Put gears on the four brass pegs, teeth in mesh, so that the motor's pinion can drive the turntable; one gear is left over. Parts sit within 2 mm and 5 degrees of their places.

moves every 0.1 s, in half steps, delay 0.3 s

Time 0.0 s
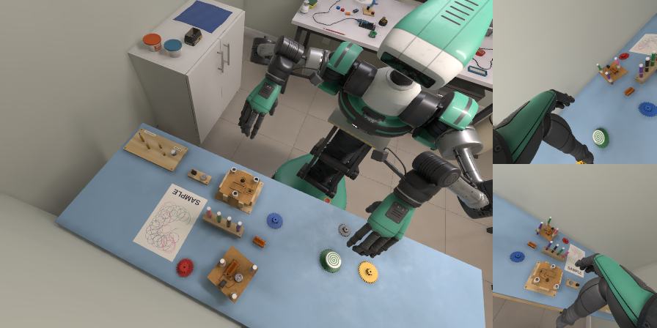C561 R523640364499600500441500420096t515488623i521606624m504606625r487607622l472604602e526639454 L588642285500600500559500581096t515512623i521394624m504394625r487393622l472396602e677636304

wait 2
Li501500500r500511501l500502501
Li502500500m501500500r500542494l502524507
Li502500500m502500500r502563467l506554496
Lr503550448l507560468
Ll505537455
Ll501510466
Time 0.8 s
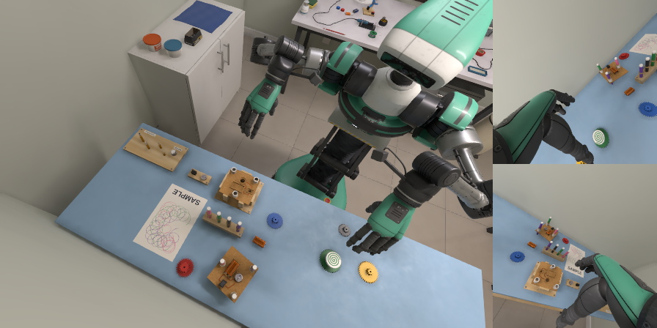C561 R523640364499600500441500420096t515488623i521606624m504606625r487607622l472604602e526639454 L588642285500600500559500581096t515512623i523395624m505394625r488439612l474425609e677636304

Ll500500486
Lr500499495l500499494
hold
Ri501500500r500489501l500498501 Lr500500498
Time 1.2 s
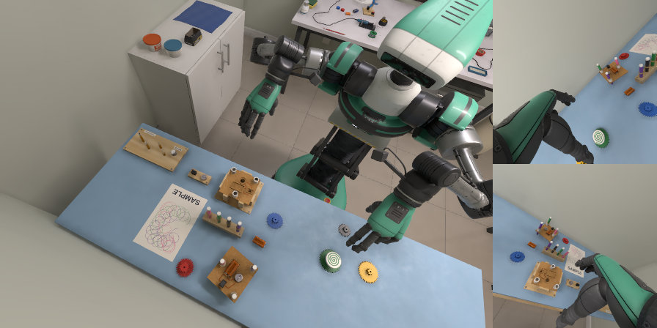C561 R523640364499600500441500420096t515488623i521606624m504606625r487607622l472604602e526639454 L588642285500600500559500581096t515512623i523394624m506394625r490461570l478462563e677636304

Ri502500500m501500500r500458494l502476507 Lr500500499
Ri502500500m502500500r502437467l506446496
Rm502500500r503451448l507440468
Rl505463455
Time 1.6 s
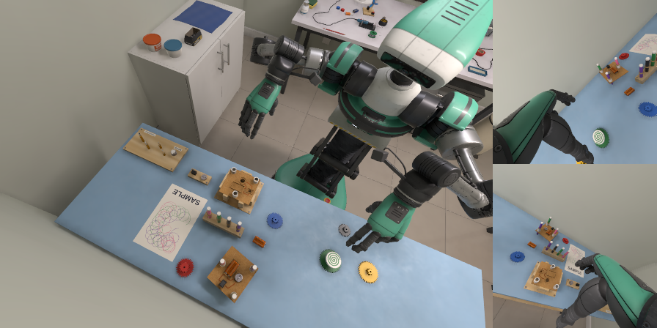C561 R523640364499600500441500420096t515488623i522605624m504606625r487589622l472597606e526639454 L588642285500600500559500581096t515512623i523394624m506394625r490460567l479461560e677636304

Rl501490466
Rl500500486
Rr500500495l500501494
B500497503
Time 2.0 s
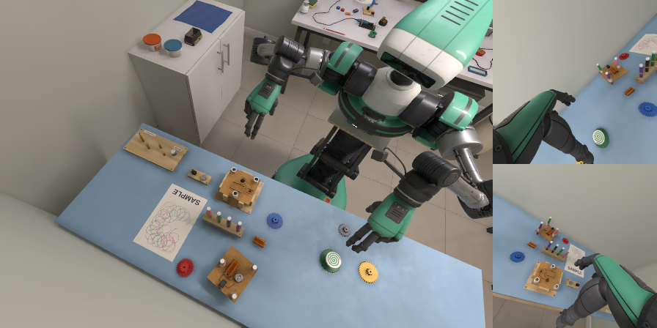C561 R523640364499600500441500420096t515488623i523606624m506606625r490540571l479538566e526639454 L588642285500600500559500581096t515512623i523394624m506394625r490460566l479461560e677636304

B502490509
R499500501 B504480518
B505470528
L492500503 B507460537
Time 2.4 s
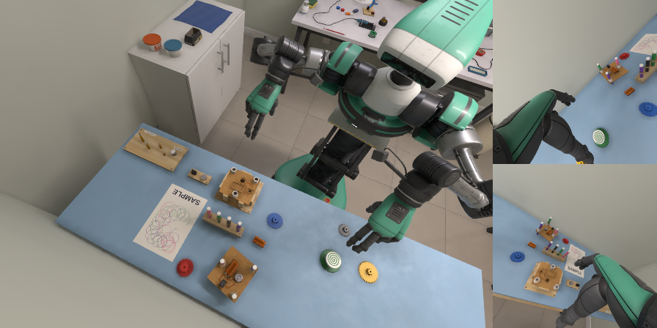C561 R523640363499600501441500419096t515488623i523606624m506606625r490540566l479539560e525639453 L588642285500600500558500581096t515512623i523394624m506394625r490460566l479461560e677636305

B509452544
B511446549
B512442554
B513438558
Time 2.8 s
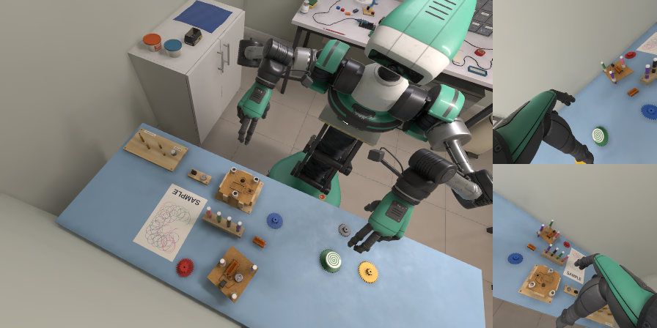C561 R513640356499600500452500412096t515488623i523606624m506606625r490540566l479539560e507639447 L587642287500600500548500588096t515512623i523394624m506394625r490460566l479461560e674636315

B513436561
B513435561
B513436560
B513439557
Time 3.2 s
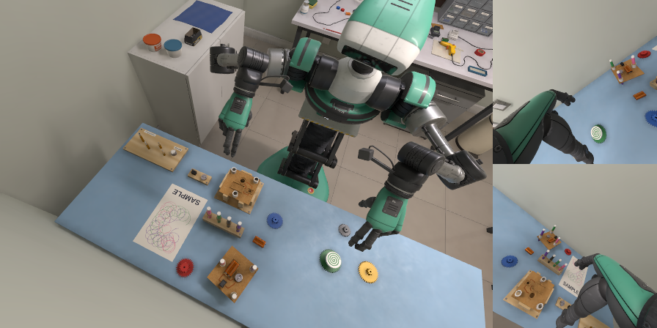C561 R501640344499600500468500405096t515488623i523606624m506606625r490540566l479539560e480639433 L586642288500600500532500595096t515512623i523394624m506394625r490460566l479461560e667636331

B512443553
B510449547
B508457541
B506465533
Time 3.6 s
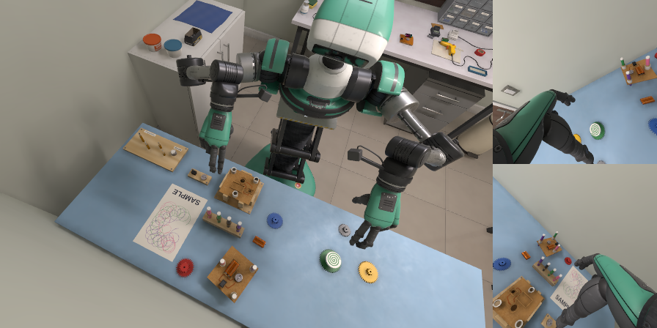C561 R492640332499600500482500402096t515488623i523606624m506606625r490540566l479539560e456639414 L584642289500600500518500598096t515512623i523394624m506394625r490460566l479461560e657636345

B504474524
B502484515
hold
hold
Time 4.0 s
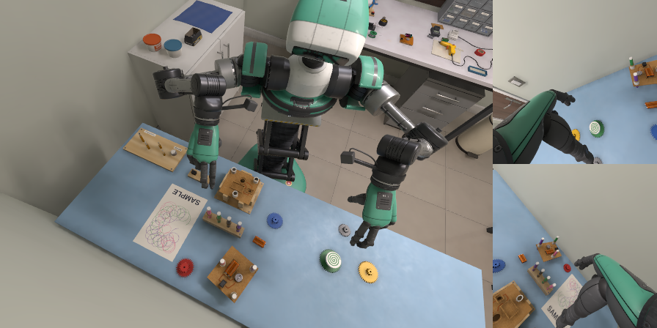C561 R486640322500600500492500400096t515488623i523606624m506606625r490540566l479539560e443639401 L583642290500600500507500600096t515512623i523394624m506394625r490460566l479461560e650636353

R506498500i500498501 L506500503i500502501 B500500500
R498508493t500506501i500491501m500494500 L496510504t500494501i500509501m500506500
R488522481t500511501i500486501m500488500 L482522508500502500500t500489501i500514501m500512500
R481542465500502500500t500512501i501488500m500488500 L469544512500506500500t500488501i501512500m500512500
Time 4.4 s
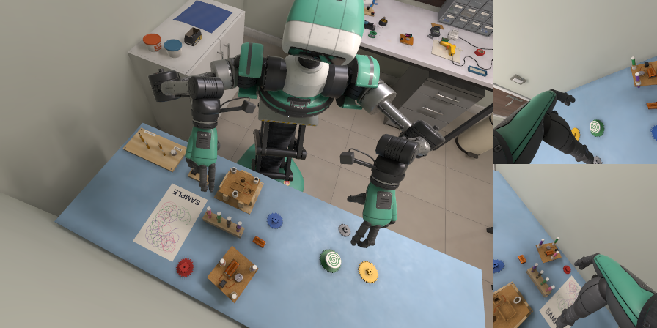C561 R488640322499600500493500400096t515488623i523604625m506606625r490540566l479539560e442639399 L584642290500600500507500600096t515512623i523396625m506394625r490460566l479461560e649636354

R479558450500504500500t500513500i501490500m500488500 L462562519500508500500t500487500i501510500m500512500
R476570438t500512500i500489500m500488500 L457576525500508500500t500488500i500511500m500512500
R473574433500502500500t500513500i500489500m500488500 L451582525500508500500t500487500i500511500m500512500
R470578433499504501500t500506500i500496500 L447584527500508500500t500488500i500511500m500512500
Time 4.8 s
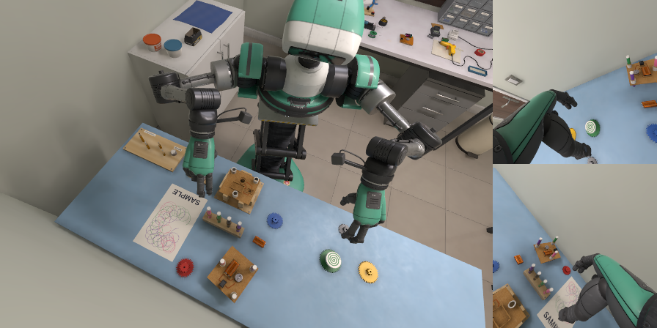C561 R483650313499600501492501400070t515504624i524588626m506590625r490540566l479539560e442641399 L577653293500600500511500599070t515496624i524412626m506410625r490460566l479461560e649641354

R470578433497504500500t501515499i499494499m500494499r500501499l500500499 L446586528500508500500t500489500i500505500m500511500e490534499
R471578431497504500500t499500500i500497500m500498500r500501500 L448586528501508501500t500497500i500505500m500505500
R471576431t499500500i500499500m500499500 L448584528501510501500t500498500m501504500
R471578431499504501500t501520496i499489499m500488498r500500499l501500499 L448584528500510500500t500497499i500503499m500503499
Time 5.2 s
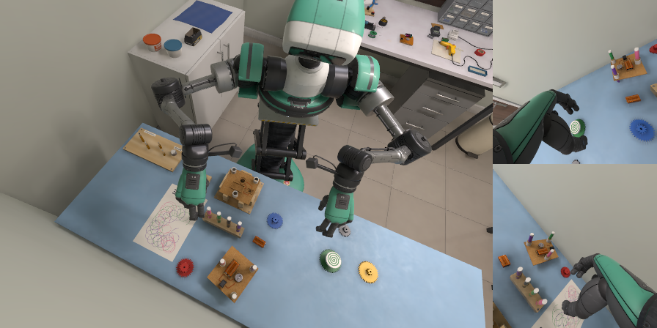C561 R477666299500600501490500401046t515518624i523578625m506579625r490540566l478539559e444646395 L566671298500600500517500599043t515482624i524424626m506425625r490460566l479461560e647649353

R471578431t500501500i500499500m500498500r500499500l500500501 L450586527500508500500t501479496i499511498m500511497r500499498l500500498
R471578431497504500500l500500501 L450586527500508500500t500499500i500501500m500501500r500499500l501500500
R471578431497504500500r500500501 L450584527499508501500t500504501i500498501m500497501e476534502
R471576431 L458580524499508501500r500500501l500500501e479530502
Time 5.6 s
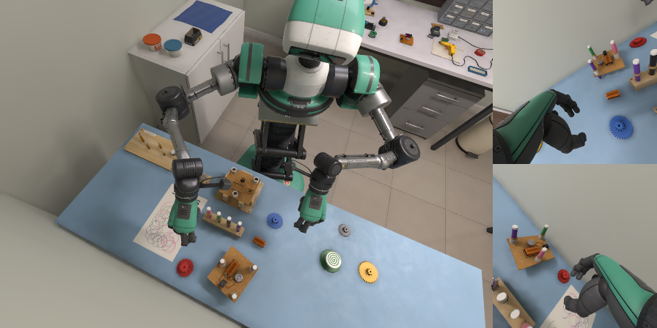C561 R472681286499600501488501401030t515527623i523571625m506572624r490540565l479539559e448651388 L556687303500600500522500597031t515475623i524430625m506430624r490460566l478461559e642657353

R471576434499504501500i500501500 L467574518501508501500i500498500e483530503
R476578441 L481558512501506501500
R482572452497504500500 L489536506
R489556471 L497516503
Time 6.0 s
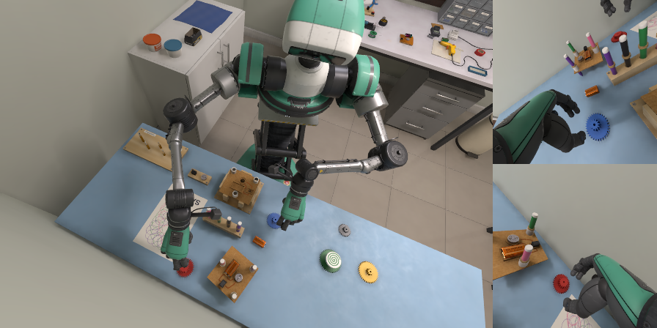C561 R466698272500600501486501401045t515517624i523576625m506577625r490540566l478539560e456656379 L547705308500600500528500596037t515479624i524428626m506427625r490459566l479461560e637664353

R495536485
R498516493 L501498501
hold
hold
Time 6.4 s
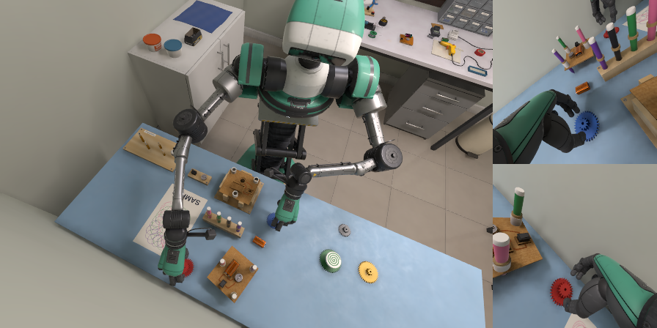C561 R464711264500600500484500401046t515517624i523577625m506577625r490540566l478539560e464660373 L546710309500600500529500596037t515479624i524427625m506427625r490459566l479461560e637667354

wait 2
R500506503 L500506500
R500514503 L499514499
R499526504 L497524500499502499500
R499532504t500503500i500497500m500498500 L497528500t500497500i500502500m500502500
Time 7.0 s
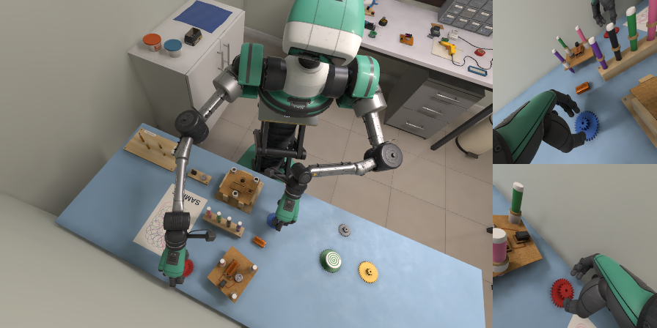C561 R464711264500600500484500401046t515517624i523577625m506577625r490540566l478539560e464660373 L546710309499600500529500596037t515479624i524427625m506427625r490459566l479461560e637667354

R500528503t500509500i500492500m500492500 L499526499t500491500i500508500m500508500
R500520500t500512500i500488500m500488500 L500518500t500488500i500512500m500512500
Rt501502500i500499500m500499500 L500508500t500497500i500501500m500501500
Rt501508498i500496499m500497499r500500498l501500498 Lt501491498i499503499m500503499r500500498l500500498
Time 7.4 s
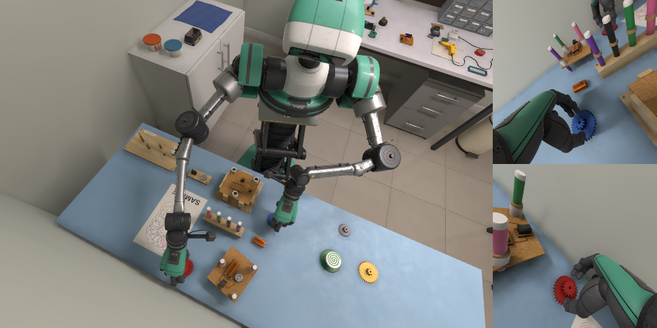C561 R463717265500600500484500401043t515518624i523575625m506576625r490540566l478539560e464662374 L545715308500600500530500595034t515478624i524429625m506428625r490459566l479461560e636669355

R500502500t502516496i499493498m500494498r500500497l501500497 L500502500501502499500t502484495i499506498m500506497r500500497l501500497
Rt502520494i499489497m500491497 Lt502481493i499510497m500509496
R500500500r500500497l501500497 L500500500500500500500i499510497r500500497l501499497
Rt501519495i499489497m500490497r500500497 Lt501482494i498511497m500510497r500500497
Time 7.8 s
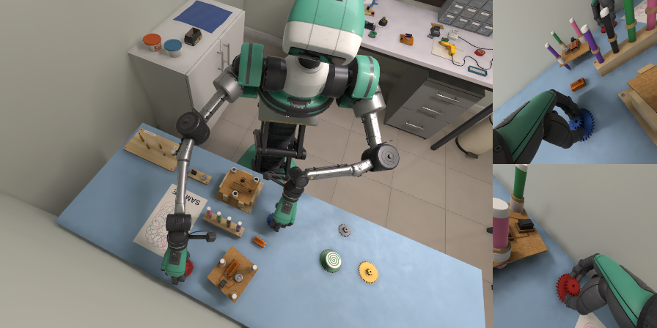C561 R463718265500600500484500401029t515526624i524569625m506569625r490540565l479539558e465663373 L545717308501600500530500595020t515469624i524434625m506435625r490459564l479461558e636669355

Rr500500497l500500498 Ll500500498
Rr500500497l500500498 Lr500500497l500500498
R500498500l500500498 L500498500l500500498
R501486501501500499500r500501497l500501498 L500488500
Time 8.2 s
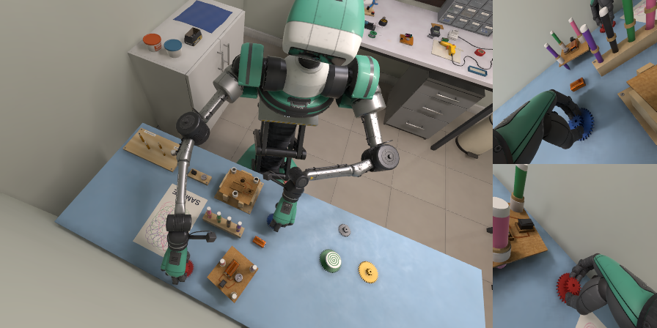C561 R463718265500600500484500401027t515527624i524568625m507569625r491540561l479539555e465663374 L545717308500600500530500595018t515469624i524436625m506436625r490460561l479460555e636669355

R504468501501498499500 L500470497500502500500r500499498l500499498
R513436501500492500500 L498442493500504500500e501470490
R523412502500488500500m499491497r499501499l500501499 L498418487500508500500e501458487
R534398505500484500500 L498406484500510500500r499499498l500499499e498456487
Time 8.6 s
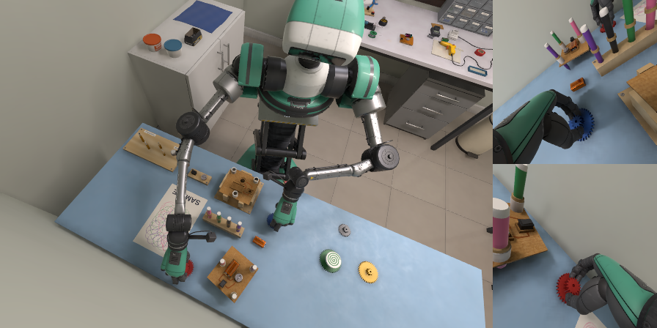C561 R464717265500600500484500401027t515526624i524568625m507568625r491540558l479540553e464661374 L545715308501600500531500595018t515469624i524436625m506436625r491460559l479460553e636669354

R545398507500482500500 L498412484501510501500e495462487
R560402507500482500500t503520495r500501499l500501499 L497432489501506501500
R570410508501484499500 L498456493500504500500
R584426510501482499500 L498478496
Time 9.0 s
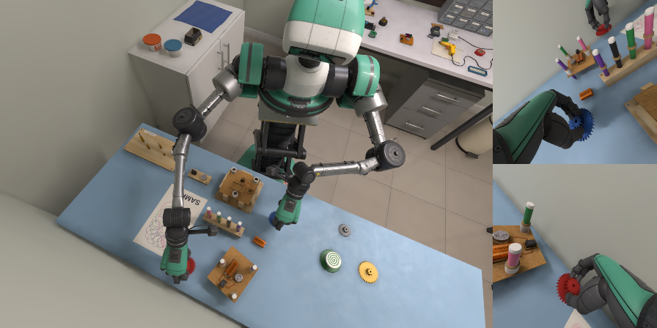C561 R470696266500600500495500400027t515526624i524568625m506568625r490541557l478541552e462655374 L545696305500600500537500593018t515469624i524436625m506436625r490458556l478459551e636660352

R595444513501482499500
R599468514500484500500
R595486513500486500500
R572496511503488500500
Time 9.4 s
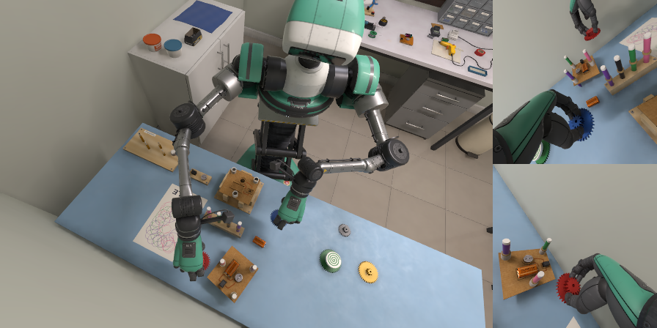C561 R485681268500600500506500400027t515527624i524568625m506568625r490542556l478542551e463650372 L545690304500600500539500592018t515469624i524436625m506436625r490458556l478458551e635658351

R547496506501492499500
R520496502
R507498501
hold
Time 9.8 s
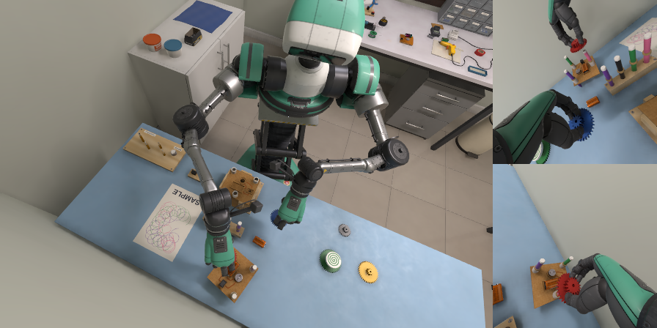C561 R502678271500600501516501401027t516527624i524568625m506568625r490542556l478542551e466650370 L545690304500600500539500592018t515469624i524436625m506436625r490458556l478458551e635658351

hold
Rt501520494r500501499
B498497497
R499500501 B496491492
B492484487
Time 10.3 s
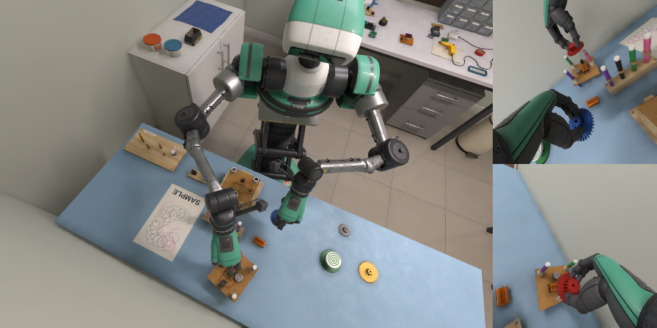C561 R504678271500600501516501401027t515527624i524568625m506568625r490542556l478542551e466650369 L545690304500600500539500592018t515469624i524436625m506436625r490458556l478458551e635658351

B489477481
B485471476
B483466471
B480462468
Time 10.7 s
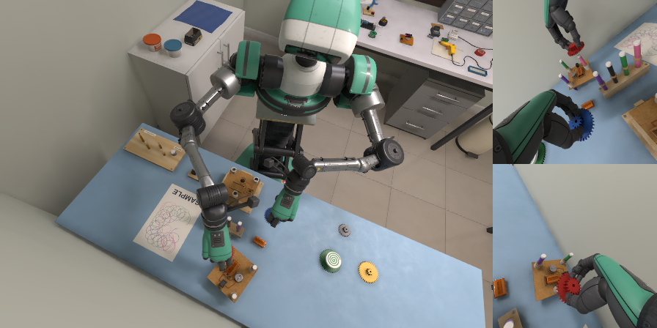C561 R493678276500600501513501401027t515527624i524568625m506568625r490543556l478542551e458650377 L534690308500600500542500591018t515469624i524436625m506436625r490458556l478458551e626658352

L500498503 B479458464
B477455462
B476453460
B474452459
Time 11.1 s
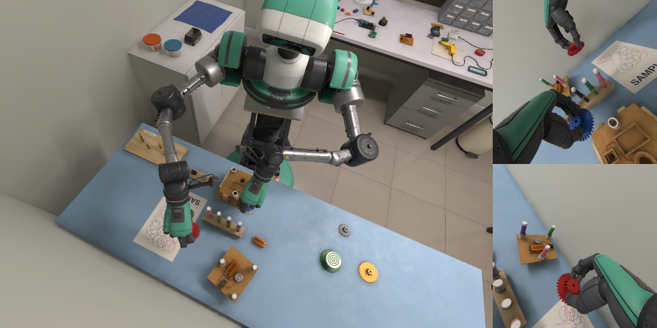C561 R458678296500600501502501400027t515527624i524568625m506568625r490543556l478542551e437650396 L503690323500600500552500586018t515469624i524436625m506436625r490458556l478458551e603658356

B474452458
B475452459
B476454460
B477456462
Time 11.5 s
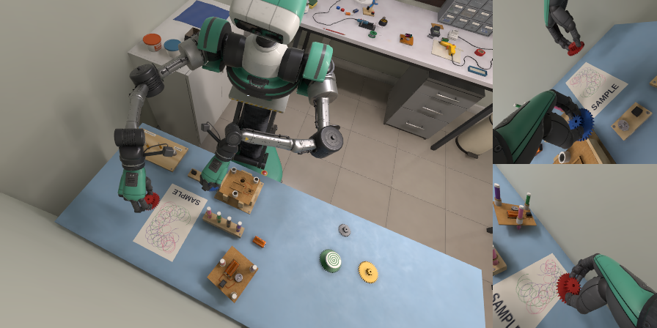C561 R426678319501600501491501400027t515527624i524568625m506568625r490543556l478542551e414650425 L474690342500600500560500580018t515469624i524436625m506436625r490458556l478458551e574658364

B479460465
B481463469
B484468473
B487474478
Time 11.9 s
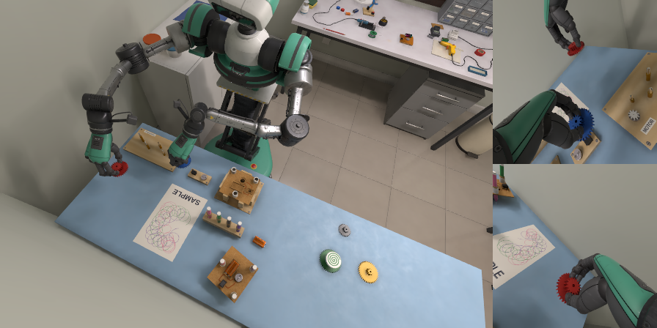C561 R392678351501600500479501402027t515527624i524568625m506568625r490543556l478542551e395650453 L443690367500600500570500572018t515469624i524436625m506436625r490458556l478458551e547658375

B490480483
R504498496501500501500 B493486488
B497493494
hold
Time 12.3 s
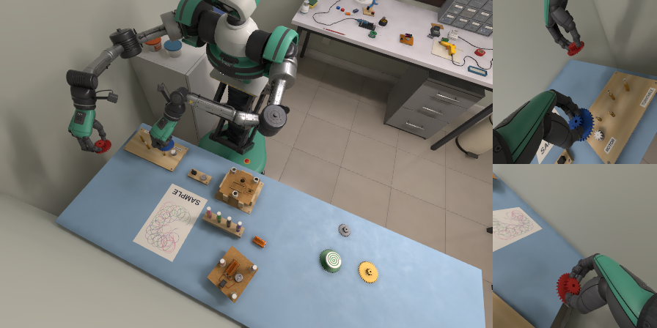C561 R378678366501600500473501404027t515527624i524568625m506568625r490543556l478542551e386650472 L430690380500600500574500567018t515469624i524436625m506436625r490458556l478458551e532658384

hold
L498510493500502500500
L493522493499504501500
L487540493499508501500
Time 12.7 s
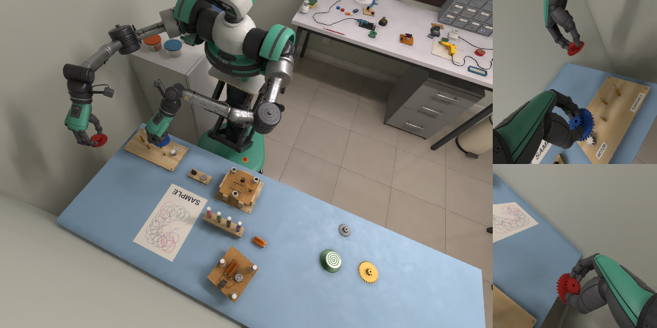C561 R377678369500600501472501404027t515527624i524568625m506568625r490543556l478542551e385650474 L428690381500600500575500567018t515469624i524436625m506436625r490458556l478458551e530658385

L487552488499510501500
L493548490499508501500i499509497m499510495r500499500
L498534496
L500516500500500500500
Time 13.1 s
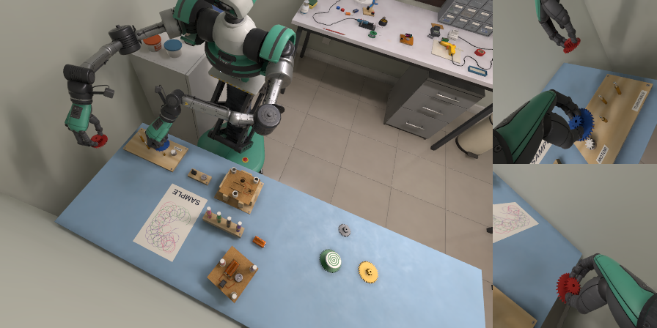C561 R376678369500600501472501404027t515527624i524568625m506568625r490543556l478542551e385650474 L425698379500600499578501563018t515469624i524436625m506436625r490458556l478458551e530661386

hold
Lm500508496
hold
hold
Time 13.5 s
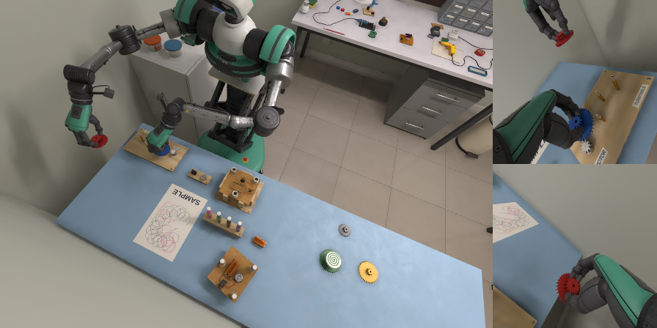C561 R376678369500600501472501404027t515527624i524568625m506568625r490543556l478542551e385650474 L425703379500600499579501562018t515469624i524436625m506437624r490457556l478458551e530663386

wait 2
L501496501
hold
L500498500
hold
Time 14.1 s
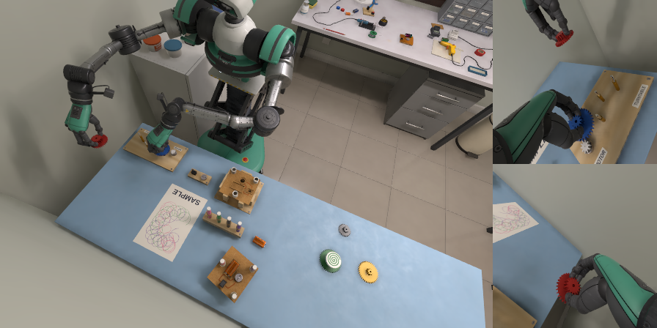C561 R376678369500600501472501404027t515527624i524568625m506568625r490543556l478542551e385650474 L425703379500600499579501562018t515469624i524436625m506436624r490457556l478458551e530663386

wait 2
L500504500503500500500
L499508499504498501500
L499510499504498501500
L499508501
